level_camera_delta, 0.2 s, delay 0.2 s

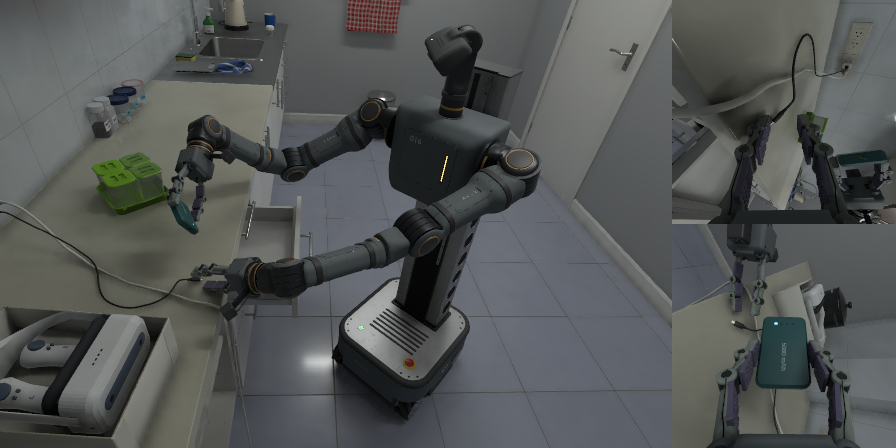R -310 535 742, -1 40 -92, -37 -85 -37, 61. L -253 653 637, -85 41 35, -44 -90 -1, 36. Camera 1537, 4 60 80, 100 -6 0

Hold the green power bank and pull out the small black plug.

R500500500500500500491 L514488494501501501501
